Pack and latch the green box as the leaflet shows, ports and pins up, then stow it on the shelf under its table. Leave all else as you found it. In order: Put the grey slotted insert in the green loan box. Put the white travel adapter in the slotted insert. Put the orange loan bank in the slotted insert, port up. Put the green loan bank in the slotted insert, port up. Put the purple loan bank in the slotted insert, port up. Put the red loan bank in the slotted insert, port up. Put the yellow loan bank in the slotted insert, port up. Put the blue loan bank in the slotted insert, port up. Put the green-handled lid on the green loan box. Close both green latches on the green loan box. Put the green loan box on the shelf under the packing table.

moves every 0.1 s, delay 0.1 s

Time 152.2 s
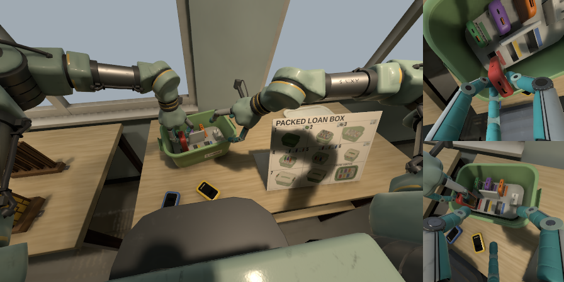C549 R514591343450578536586550511092t500446647i547527647m453527646e612537309 L468609344500600500593500536012t500532645i505498646m495498646e413530304 E491549

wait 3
L499498498
R499498499
hold
hold
L497502501499500501500
L494507502498500501500
L494512503497500501500
L495514502498500501500
L497514501
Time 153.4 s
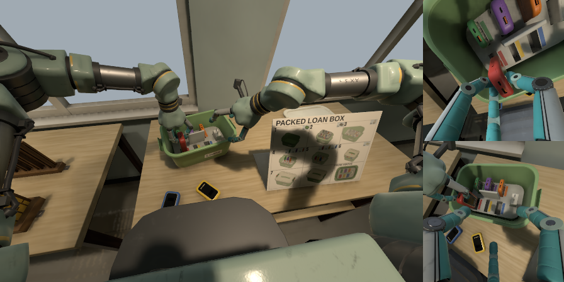C549 R514591344450578536586550512092t500446647i547527647m453527646e612537309 L466611345499600498593501536012t500532645i505498646m495498646e413531305 E491549

R499499498 L498515499
L499518499
L499521499
L499524499
L499525499
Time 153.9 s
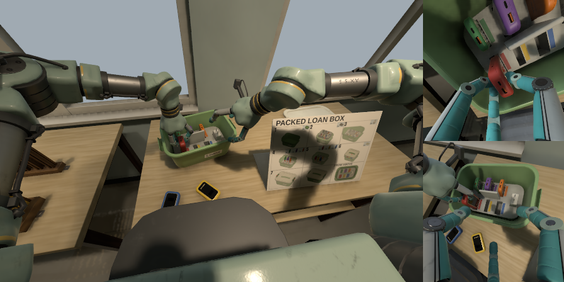C549 R514591344450578536586550512092t500446647i547527647m453527646e612537309 L466618345498600497593502536012t500532645i505498646m495498646e414535306 E491549

L499518499
hold
hold
hold
hold
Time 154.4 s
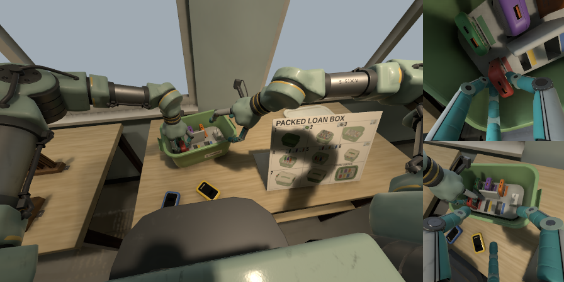C549 R514591343450579536586550512092t500446647i547527647m453527646e612537309 L466625345499600497593502536012t500532645i505498646m495498646e414540307 E491549

hold
Lt500509500i499500498m501500498
Lt500514500i504497501m496497501
Lt500517499
Lt500508500
Lt500497501i501499500
